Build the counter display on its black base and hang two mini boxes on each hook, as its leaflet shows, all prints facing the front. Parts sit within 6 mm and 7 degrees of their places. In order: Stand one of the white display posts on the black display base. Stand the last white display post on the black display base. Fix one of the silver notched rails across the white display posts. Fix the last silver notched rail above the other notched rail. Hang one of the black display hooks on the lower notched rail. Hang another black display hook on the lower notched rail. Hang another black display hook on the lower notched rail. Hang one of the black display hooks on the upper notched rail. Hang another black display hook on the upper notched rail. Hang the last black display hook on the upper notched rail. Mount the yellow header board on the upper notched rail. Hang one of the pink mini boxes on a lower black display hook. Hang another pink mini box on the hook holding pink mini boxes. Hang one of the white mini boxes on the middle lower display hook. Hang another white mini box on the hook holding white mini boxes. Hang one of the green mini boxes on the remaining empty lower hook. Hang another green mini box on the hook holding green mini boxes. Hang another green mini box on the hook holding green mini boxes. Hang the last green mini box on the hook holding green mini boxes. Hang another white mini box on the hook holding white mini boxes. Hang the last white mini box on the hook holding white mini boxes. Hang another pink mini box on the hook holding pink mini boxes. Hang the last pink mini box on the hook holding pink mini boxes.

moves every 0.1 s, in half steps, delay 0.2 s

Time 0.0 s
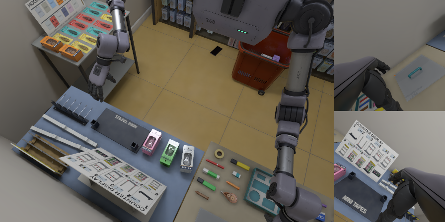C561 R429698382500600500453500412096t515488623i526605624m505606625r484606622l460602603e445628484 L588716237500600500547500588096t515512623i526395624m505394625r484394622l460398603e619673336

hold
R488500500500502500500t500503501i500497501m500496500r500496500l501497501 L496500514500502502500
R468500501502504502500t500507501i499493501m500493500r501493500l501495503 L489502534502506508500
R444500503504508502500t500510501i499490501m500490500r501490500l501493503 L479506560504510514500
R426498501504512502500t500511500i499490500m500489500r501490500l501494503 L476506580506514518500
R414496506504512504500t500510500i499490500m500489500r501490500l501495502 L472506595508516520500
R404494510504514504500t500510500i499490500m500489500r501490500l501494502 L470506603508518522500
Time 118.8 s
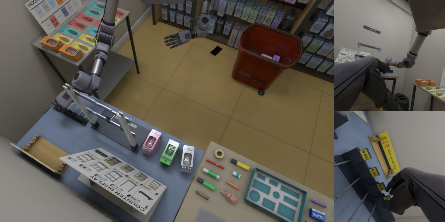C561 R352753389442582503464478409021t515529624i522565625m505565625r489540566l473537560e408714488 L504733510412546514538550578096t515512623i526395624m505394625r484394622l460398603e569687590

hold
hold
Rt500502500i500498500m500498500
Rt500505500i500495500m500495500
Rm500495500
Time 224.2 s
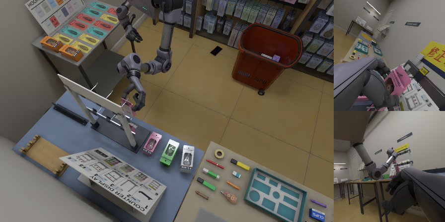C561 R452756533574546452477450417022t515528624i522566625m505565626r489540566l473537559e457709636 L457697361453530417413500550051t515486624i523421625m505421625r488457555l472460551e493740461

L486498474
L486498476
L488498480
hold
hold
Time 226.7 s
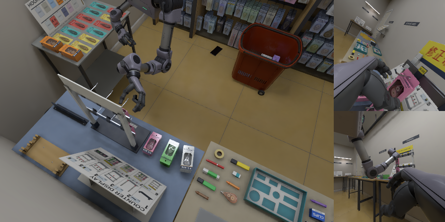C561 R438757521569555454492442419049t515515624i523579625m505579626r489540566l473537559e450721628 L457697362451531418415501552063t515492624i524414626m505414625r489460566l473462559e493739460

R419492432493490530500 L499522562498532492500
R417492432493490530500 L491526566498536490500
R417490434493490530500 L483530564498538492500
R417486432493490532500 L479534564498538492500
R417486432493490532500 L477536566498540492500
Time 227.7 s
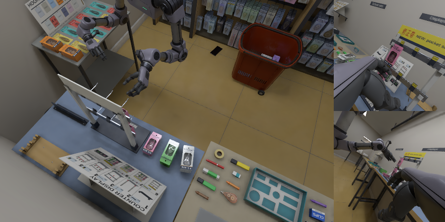C561 R391752484540580455541441430066t515506624i524587625m505587626r489540566l473537559e413746582 L449712397417537459462514591063t515492624i524414626m505414625r489460566l473462559e520746489

R419478438497492532500 L481546570498540496500
R425478443497492530500 L481548572496540496500
R431478449496492526500 L483548572496540496500
R445482461498494520500 L485550576496540498500
R463488473498496514500 L488552580496540498500
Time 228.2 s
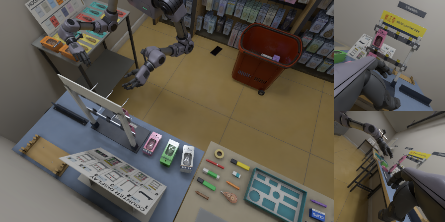C561 R368746468520587455562453437066t515506624i524587625m505587626r489540566l473537559e397742557 L443725417409541490497518598063t515492624i524414626m505414625r489460566l473462559e531743504

R484494488500498508500 L490552584494540498500
R496498498 L492552586494540500500
L496550590494538500500
L502548594494538500500
R500500500 L506544598492538500500
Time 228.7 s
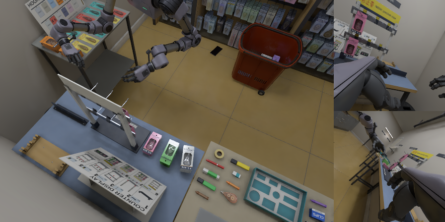C561 R361744463514588455568459439066t515506624i524587625m505587626r489540566l473537559e391737548 L440738441412542520532523592063t515492624i524414626m505414625r489460566l473462559e543737513

L510540602492538500500
L514532602492536502500
L520528604490536502500
L526524602490534504500
L530520599492534504500
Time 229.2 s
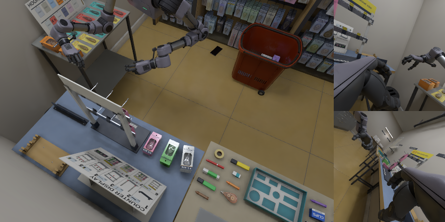C561 R361744463514588455568459439066t515506624i524587625m505587626r489540566l473537559e391737548 L442749469422544544559531574063t515492624i524414626m505414625r489460566l473462559e554729519

L536516599490534504500
L540514601490534506500
L544514597490532508500
L548512595490532508500
L550510589492530508500
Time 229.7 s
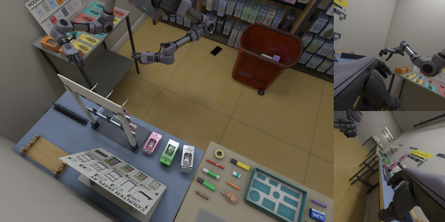C561 R361744463514588455568459439066t515506624i524587625m505587626r489540566l473537559e391737548 L452753497435546561576540551063t515492624i524414626m505414625r489460566l473462559e563719525

L548510579492528510500
L539508559494522508500
L529506539496516504500
L514504520
L504502506500504502500
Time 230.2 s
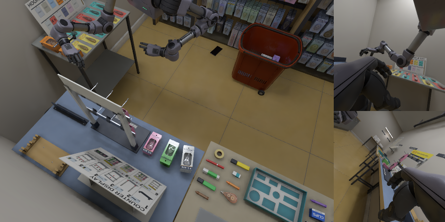C561 R361744463514588455568459439066t515506624i524587625m505587626r489540566l473537559e391737548 L464755518447547570582549529063t515492624i524414626m505414625r489460566l473462559e568710530

hold
hold
hold
hold
R498500500
L500502502
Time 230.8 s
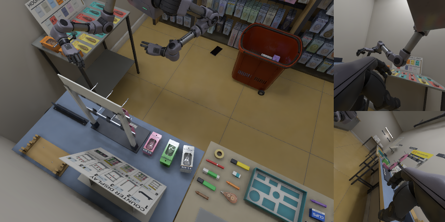C561 R361744463514588455568459439066t515506624i524587625m505587626r489540566l473537559e391737548 L465755519448547572582550527063t515492624i524414626m505414625r489460566l473462559e568709530

hold
hold
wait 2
B500503501
B499508502
B498515503
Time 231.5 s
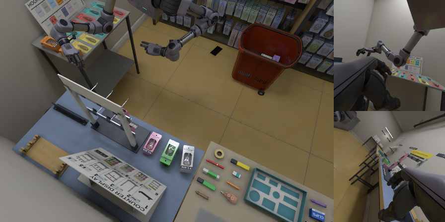C561 R361744463514588455568459439066t515506624i524587625m505587626r489540566l473537559e391737548 L465756519448547572582550527063t515492624i524414626m505414625r489460566l473462559e568709531

R504500498 B497521505
B496528506
B495533507
B494538508
B493543510
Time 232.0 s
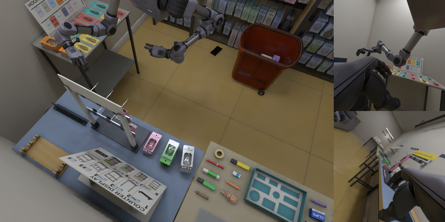C561 R371743455514588455569459440066t515506624i524587625m505587626r489540566l473537559e398737542 L475756513447547571582550528063t515492624i524414626m505414625r489460566l473462559e575709527

B493548511
B492552512
B491556513
B491560514
B490564514
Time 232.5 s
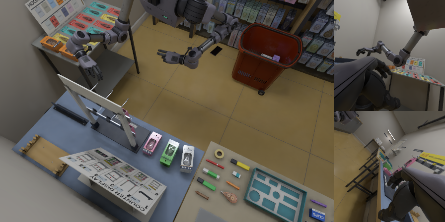C561 R396743436516588456571459443066t515506624i524587625m505587626r489540566l473537559e419737525 L497756498444547568580550531063t515492624i524414626m505414625r489460566l473462559e596709517

B489567515
B489568515
B489569516
B489572516
B489571516
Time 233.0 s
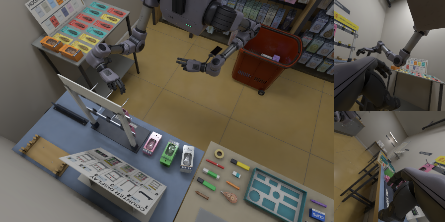C561 R433744412519588457574459447066t515506624i524587625m505587626r489540566l473537559e449737502 L530756480440547565579550536063t515492624i524414626m505414625r489460566l473462559e627709504

B489572516
B488572517
B488571516
B489568516
B490567515
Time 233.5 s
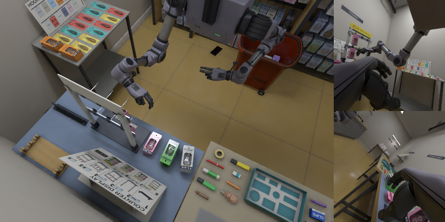C561 R474744387521588458577459452066t515506624i524587625m505587626r489540566l473537559e485737479 L567756461436547561576550541063t515492624i524414626m505414625r489460566l473462559e662709492

B490565515
B490562514
B491557513
B492555512
B492550511
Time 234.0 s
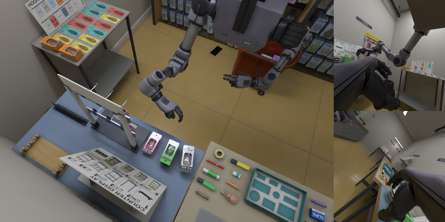C561 R513744367524588460580459456066t515506624i524587625m505587626r489540566l473537559e519737459 L602756447433547558574550545063t515492624i524414626m505414625r489460566l473462559e695709482

B493546511
B494540509
B495536508
B496529506
B496523505
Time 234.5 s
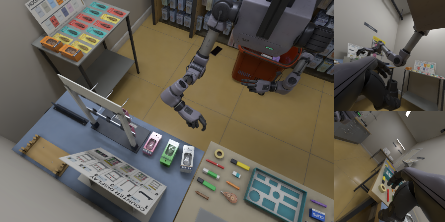C561 R541744355525588461582459460066t515506624i524587625m505587626r489540566l473537559e545737446 L626756438431547555572550548063t515492624i524414626m505414625r489460566l473462559e720709476

B497518504
B498512503
hold
hold
hold
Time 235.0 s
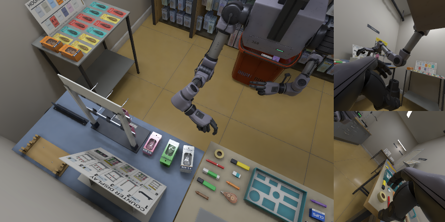C561 R553744350526588461582459461066t515506624i524587625m505587626r489540566l473537559e556737441 L637756434430547554571550549063t515492624i524414626m505414625r489460566l473462559e731709474

hold
hold
hold
hold
R488496486498498506500
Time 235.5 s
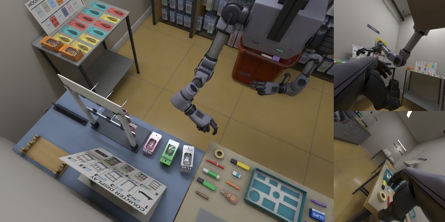C561 R552744350526588461582459461066t515506624i524587625m505587626r489540566l473537559e556737441 L636756434430547554571550549063t515492624i524414626m505414625r489460566l473462559e731709474

R475492468496496512500
R463486451494494516500
R453482439492494522500
R447480431490492526500
R445482429491490528500
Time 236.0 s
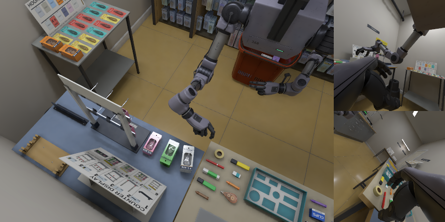C561 R546742342519589459587466465066t515506624i524587625m505587626r489540566l473537559e554733434 L636756434430547554571550549063t515492624i524414626m505414625r489460566l473462559e731709474

R445486429491490532500
R449494433491490532500
R459508449495490528500
R469518463496490526500
R484522476496492518500
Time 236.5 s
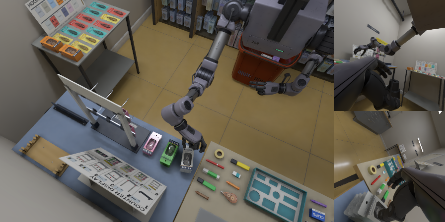C561 R531739323500588452596488476066t515506624i524587625m505587626r489540566l473537559e550717415 L636756434430547554571550549063t515492624i524414626m505414625r489460566l473462559e731709474

R494520490498494512500
R496514496
R498506498500500504500
R500502498500500502500
R500502500
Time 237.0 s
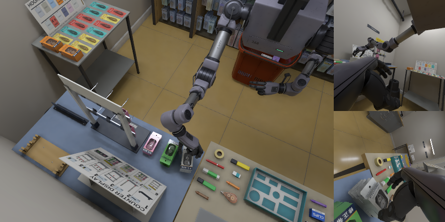C561 R527743319492587451598499482066t515506624i524587625m505587626r489540566l473537559e550710409 L636756434430547554571550549063t515492624i524414626m505414625r489460566l473462559e731709474

R500502500
hold
hold
hold
R500518502500498500500
R498534502500496500500
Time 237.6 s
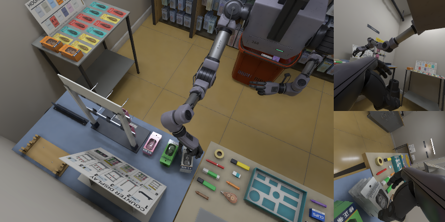C561 R527743319491587451598500482066t515506624i524587625m505587626r489540566l473537559e550710409 L636756434430547554571550549063t515492624i524414626m505414625r489460566l473462559e731709474

R498538502
R498530500
R500518500
R500506500
hold
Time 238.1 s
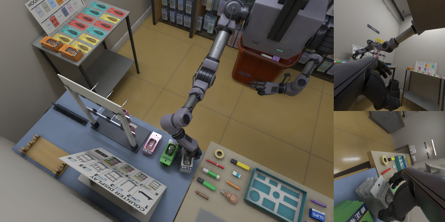C561 R526751319492587451599500484066t515506624i524587625m505587626r489540566l473537559e550710409 L636756434430547554571550549063t515492624i524414626m505414625r489460566l473462559e731709474

Rt500503500i500498500m500498500
Rt500506500i500495500m500495500
Rt500506500
Rt500505500i500495500m500495500
Rt500504500i500495500m500495500
Rt500504500i500495500m500495500
Rt500502500i500499500m500499500
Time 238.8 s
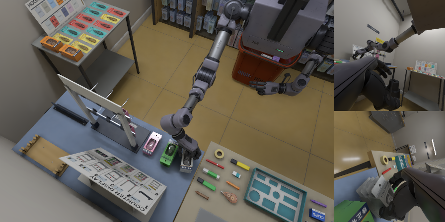C561 R526751319492587450599500484055t515512624i524582625m505582626r489540566l473537559e550710409 L636756434430547554571550549063t515492624i524414626m505414625r489460566l473462559e731709474

Rt501508500i500498500m500498499r500500499l500500499
Rt501514498i500495499m500495498r500500497l500500497
Rt501515498i500494499m500493498
Rt501515498i499492499m500492498r500500497l500500497
Rr500500497l500500498
Rl500500498
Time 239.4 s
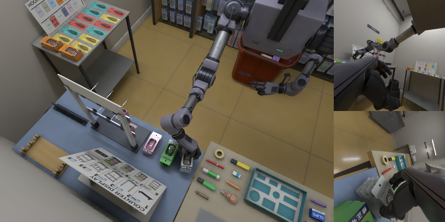C561 R526751319492587451599500484051t515514624i524580625m505580625r489540563l473537557e550710409 L636756434430547554571550549063t515492624i524414626m505414625r489460566l473462559e731709474

Rm500492499r500500497l500500498
hold
R500498500r500501497l500501498
R500486500
R500472500
R500466500r500501499l500501499
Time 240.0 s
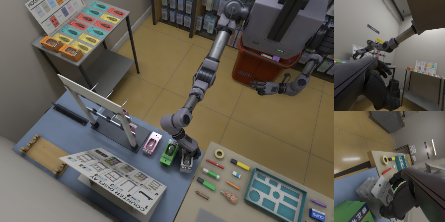C561 R526751319492587450599500484051t515514624i523580625m505580625r489540559l473538553e550710409 L636756434430547554571550549063t515492624i524414626m505414625r489460566l473462559e731709474

R500466500500502498500
R498470500500508496500
R496474502500514492500r500501499l500501499
R494472504500520488500
R490470504498526484500
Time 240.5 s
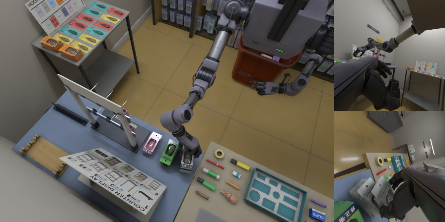C561 R526743319492587451598499481051t515514624i523580625m505580625r488542557l473539552e550710409 L636756434430547554571550549063t515492624i524414626m505414625r489460566l473462559e731709474

R484472508496530482500
R482476512496530482500
R480480514498532482500
R478486514498532482500
R476490516496532482500
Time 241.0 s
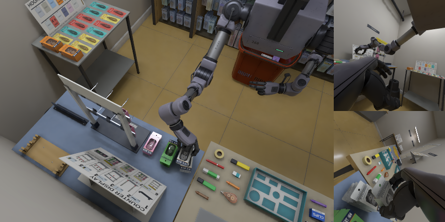C561 R523735321492587451589484458051t515514624i523580625m505580625r488543556l472540551e548716415 L636756434430547554571550549063t515492624i524414626m505414625r489460566l473462559e731709474

R474492518496532482500
R476492520496532482500
R474492520496532482500
R474496522496532482500
R472496523496532482500
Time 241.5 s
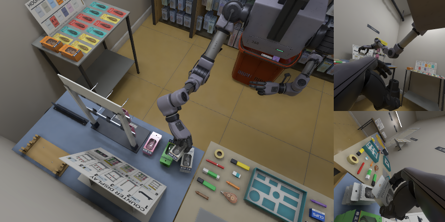C561 R517732326492587451569469434051t515514624i523580625m505580625r488543556l472540551e546723425 L636756434430547554571550549063t515492624i524414626m505414625r489460566l473462559e731709474

R472496525496532482500
R472498527496532482500
R474498526496532482500
R472498527494532482500
R473498529494530482500
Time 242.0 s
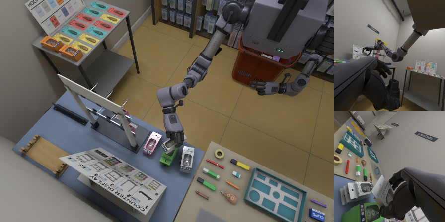C561 R509731332492586450539457419051t515514624i523580625m505580625r488543556l472540551e545729436 L636756434430547554571550549063t515492624i524414626m505414625r489460566l473462559e731709474

R473500531494530480500
R471500531494530480500
R471500531494532480500
R471498533494532482500
R471498535492532482500
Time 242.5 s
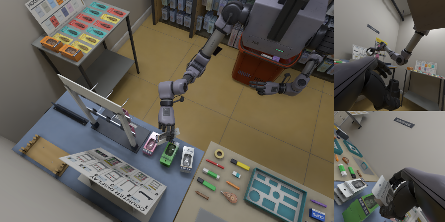C561 R502731340493585448505448415051t515514624i523580625m505580625r488543556l472540551e544734447 L636756434430547554571550549063t515492624i524414626m505414625r489460566l473462559e731709474

R471500535492530482500
R471502537492530480500
R471502537492530480500
R471500537492532480500
R469502539490532482500
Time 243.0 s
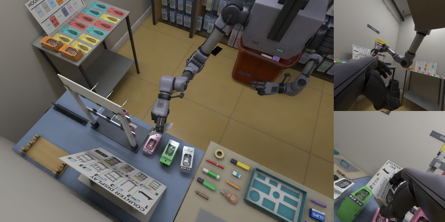C561 R493730349492582444471444422051t515514624i523580625m505580625r488543556l472540551e544737458 L636756434430547554571550549063t515492624i524414626m505414625r489460566l473462559e731709474

R471504539490530482500
R471504539490530480500
R469502539490530480500t500515498
R469504539490530482500
R467504541488532482500
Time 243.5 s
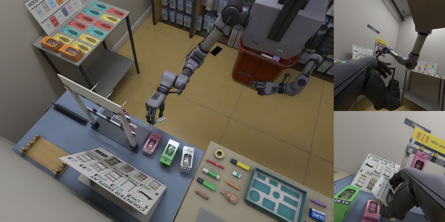C561 R485731360490578439440446441051t515514624i523580625m505580625r488543556l472540551e544738468 L636756434430547554571550549063t515492624i524414626m505414625r489460566l473462559e731709474

R467506539488530482500
R467506539488530482500
R467506537486530482500
R465508537486530482500
R463508537486530482500
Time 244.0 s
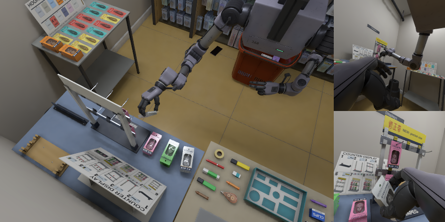C561 R476731370485573433418453467051t514514624i523580625m505580625r488543556l472540551e542738476 L636756434430547554571550549063t515492624i524414626m505414625r489460566l473462559e731709474

R463508535486530482500
R463510533484530484500
R463510533484530484500
R463510531484530484500
R461508529482530484500
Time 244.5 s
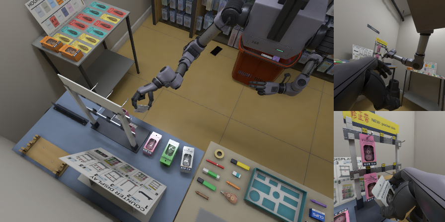C561 R466733380477566429406465498051t514514624i523580625m505580625r488543556l472540551e540736482 L636756434430547554571550549063t515492624i524414626m505414625r489460566l473462559e731709474

R462510525482528484500
R462510521482528486500
R464508513480528486500
R466508505478526486500
R470506495480524486500t502515498
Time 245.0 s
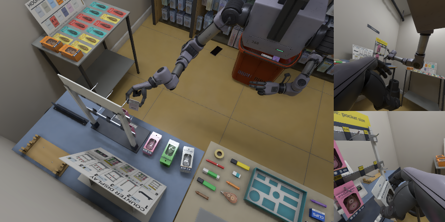C561 R455736388467558425406482528051t514514624i523580625m505580625r488543556l472540551e537734483 L636756434430547554571550549063t515492624i524414626m505414625r489460566l473462559e731709474

R474504486484520488500
R480502482490512492500
R486500480494506496500
R488500480
R490500480
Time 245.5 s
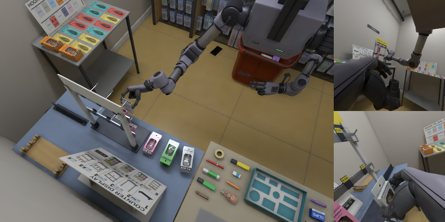C561 R447737386458549424412499547051t514514624i523580625m505580625r488543556l472540551e537735473 L636756434430547554571550549063t515492624i524414626m505414625r489460566l473462559e731709474

R492500486
R496500494
hold
hold
hold
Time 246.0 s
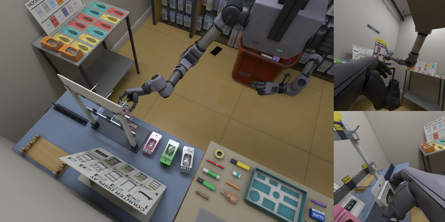C561 R444737382458549424412500548051t514514624i523580625m505580625r488543556l472540551e537734467 L636756434430547554571550549063t515492624i524414626m505414625r489460566l473462559e731709474

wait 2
R492496482502502498500
R483494468502504496500
R483494470502504496500
R490498482
R494502490
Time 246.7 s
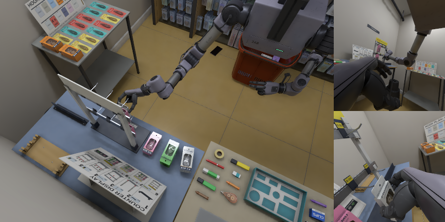C561 R442736378457550424413500549051t514514624i523580625m505580625r488543556l472540551e536733462 L636756434430547554571550549063t515492624i524414626m505414625r489460566l473462559e731709474

R494502488
R492502484
R492504482
R490506482
R490504482
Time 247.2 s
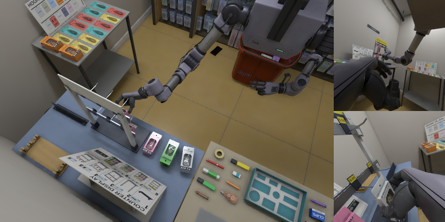C561 R440736374457551425413501550051t514514624i523580625m505580625r488543556l472540551e536732456 L636756434430547554571550549063t515492624i524414626m505414625r489460566l473462559e731709474

R488500478
R486498474
R484498474
R486498474
R486498474
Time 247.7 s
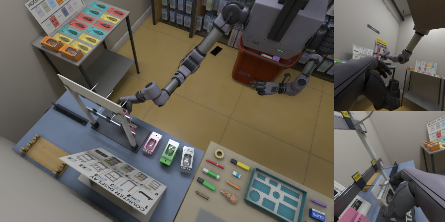C561 R436737368457551425413501550051t514514624i523580625m505580625r488543556l472540551e535729448 L636756434430547554571550549063t515492624i524414626m505414625r489460566l473462559e731709474

R488498478t503515498
R494498488
hold
hold
hold
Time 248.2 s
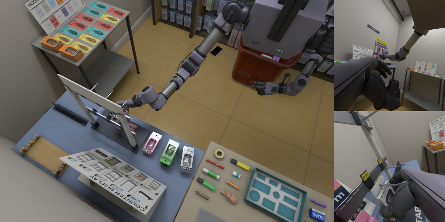C561 R433736362457551425413501550051t516514624i523580625m505579625r488543556l472540551e534725441 L636756434430547554571550549063t515492624i524414626m505414625r489460566l473462559e731709474

Rt500511499i500494500m500495499
Rt500504500i500498500m500498500
Rt500499500i500501500m500501500
hold
Ri500501500m500501500
Rt500499500i500501500m500501500
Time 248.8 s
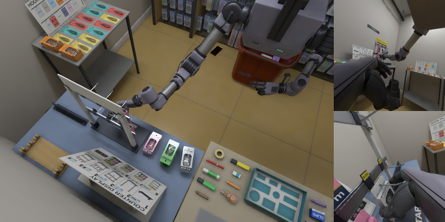C561 R433737362457551425413501550054t516512624i524581625m505581626r488543556l472540551e534725441 L636756434430547554571550549063t515492624i524414626m505414625r489460566l473462559e731709474

Rt500497500i500503500m500503500
Rt500495500i500505500m500505500r500499503l500499502
Rt500496500i500504500m500504500r500498506l500499504
Rt500498500i500502500r500497507l500499504
R502500504r500499506l500499505
R510500520r500500504l500499504
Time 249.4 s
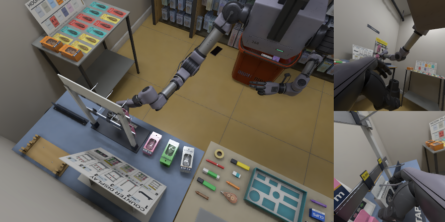C561 R433737362457551425413501550064t515508624i524586625m505586626r488541560l473539554e534725441 L636756434430547554571550549063t515492624i524414626m505414625r489460566l473462559e731709474

R521502538t500499500i500501500m500501500l500499504
R521502540502498500500
R519502532502496502500r500500501
R516502522506492504500
R518506522510486506500
